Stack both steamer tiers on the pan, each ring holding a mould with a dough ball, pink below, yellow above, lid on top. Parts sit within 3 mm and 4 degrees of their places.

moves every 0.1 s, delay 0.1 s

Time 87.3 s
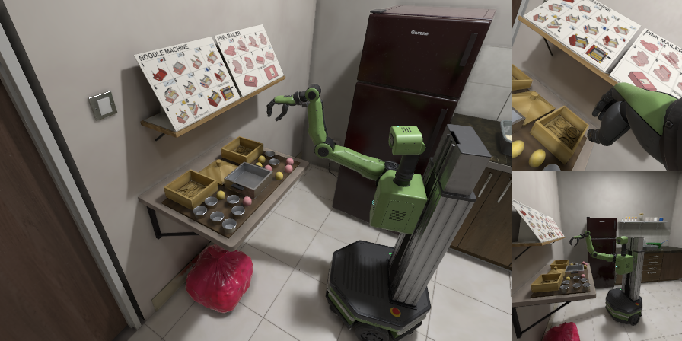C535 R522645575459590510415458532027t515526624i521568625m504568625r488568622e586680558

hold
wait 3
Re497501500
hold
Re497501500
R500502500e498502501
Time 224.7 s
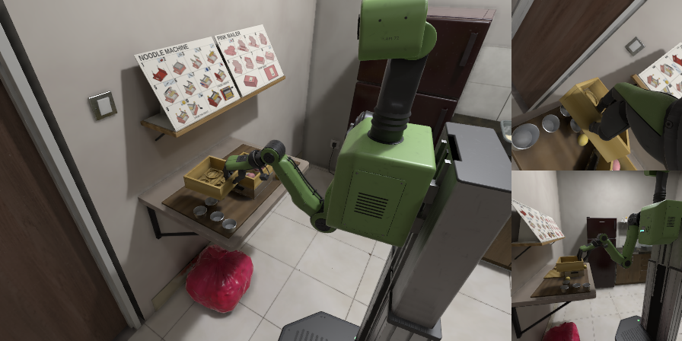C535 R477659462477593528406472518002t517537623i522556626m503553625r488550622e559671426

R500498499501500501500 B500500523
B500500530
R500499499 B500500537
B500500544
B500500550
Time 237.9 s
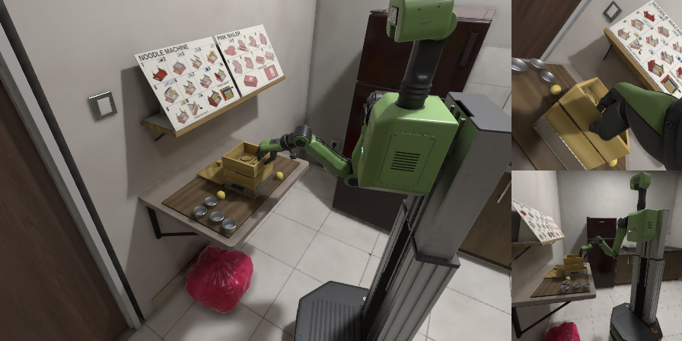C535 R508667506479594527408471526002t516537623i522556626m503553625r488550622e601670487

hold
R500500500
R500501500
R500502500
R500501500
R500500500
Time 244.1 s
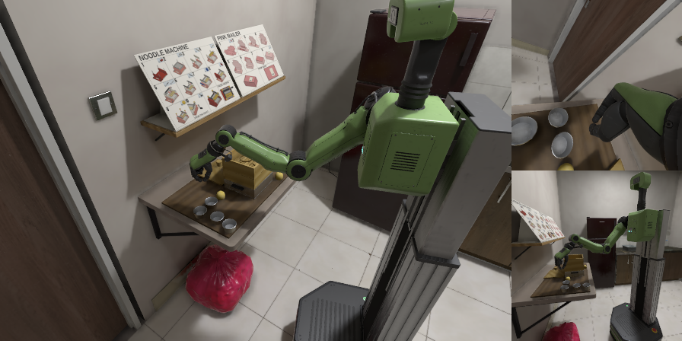C535 R446672478496599516402499482000t516537623i517554623m506544572r490540564e539645465

R499539500500500495500
R500528500500500496500
R500516500
hold
R500500500500500500500
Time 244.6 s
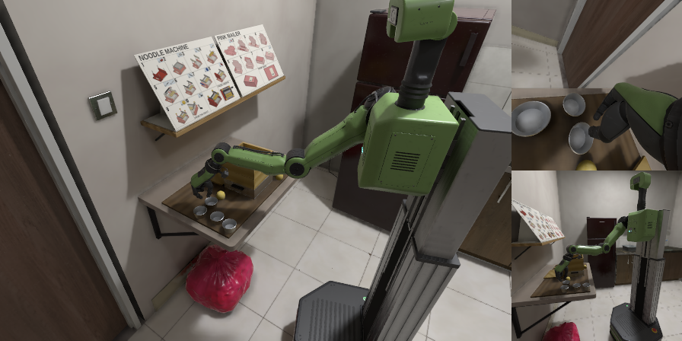C535 R446691478506599515402509482006t515532624i516562625m506544574r490540566e538644467

hold
hold
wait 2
R500506499
R500512499
R500515499
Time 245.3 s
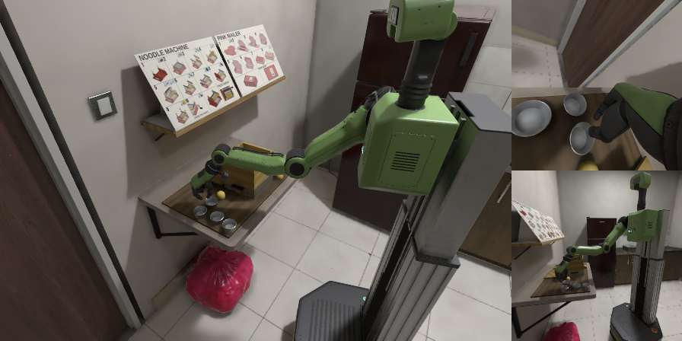C535 R446693477506599515402509482006t515532624i516562625m506544574r490540566e538644467

R499514500
R499512500
R500509500
R500505500
hold
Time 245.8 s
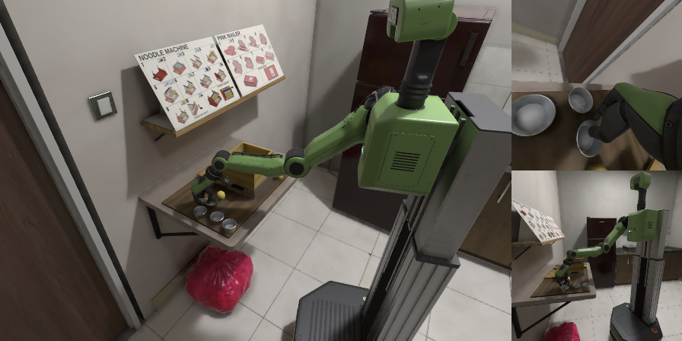C535 R446699477506599515402509482006t515532624i516562625m506544574r490540566e537643467

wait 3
Rt500505500i500497500
hold
Ri500497500
Rt500504500i500497500
Ri500497500
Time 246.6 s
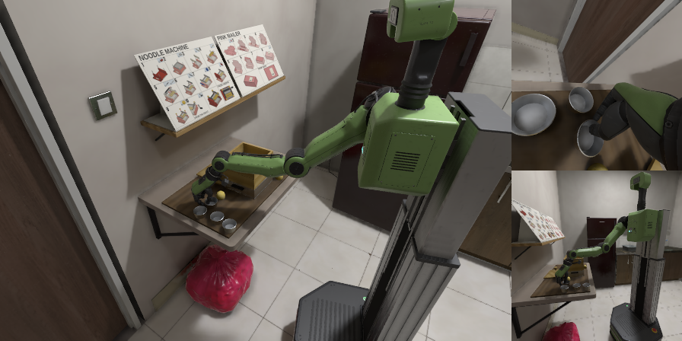C535 R445699477506599515402509482000t515536624i516559625m506544574r490540566e537643467

Rt500504500i500496500
Rt500504500i500496500
Rt500504500i500496500
Rt500503499i500497499
Rt501511495i502489495m500500498r500500498
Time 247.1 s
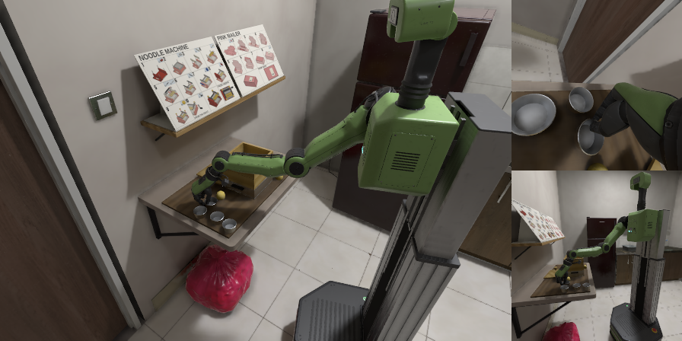C535 R445699477506599515402509482000t515540625i516555626m506544574r490540566e537643467

Rt503519491i504481491m500500497r500500497
Rt503521490i504479490m500500497
Ri504481491m500500497r500500497
Rt503520492m500500497r500500497
Ri504480491m500500497
Rm500500497r500501497
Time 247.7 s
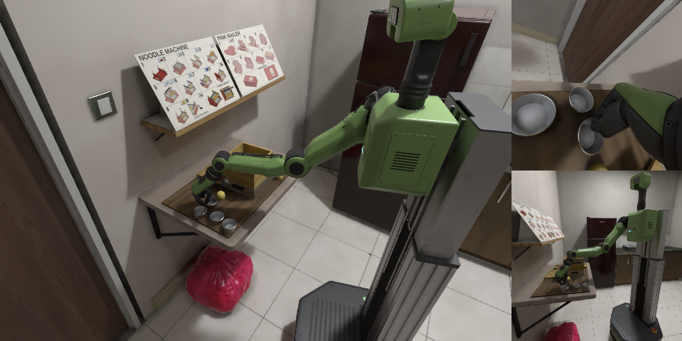C535 R445699477506599515402509482000t515542623i516554625m506544570r490540561e537643467

hold
R500496500t503520491m500500497r500501497
R500488500
R501478500500500502500m500500497r500501498
R501469500500500504500
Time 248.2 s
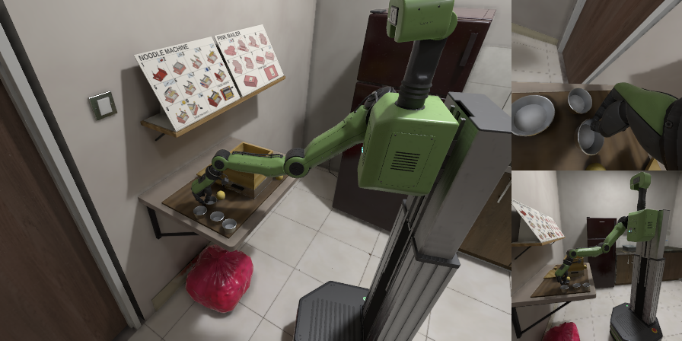C535 R445697477506599515402509482000t515541624i516553625m507544565r490542557e538643467

R501462500500500505500
R501455500500500506500m500501499r500501499
R501450500500500507500
R502448500501500508500
R504447502501501508500
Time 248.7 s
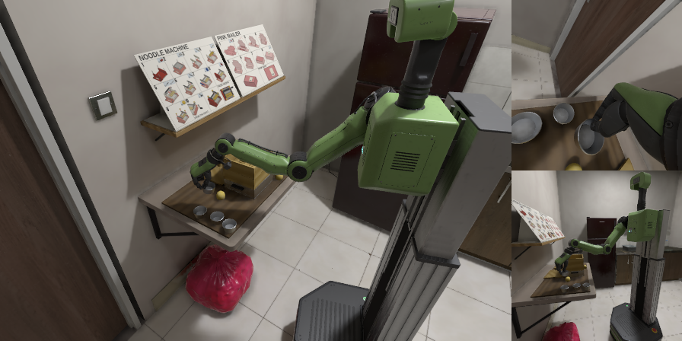C535 R445675477495599515402498482000t515542624i516553625m507545563r490543556e540646465

R507448504500503508500
R514454511499506507500
R524465521498510505500
R533479529496513502500
R538491533496515499500
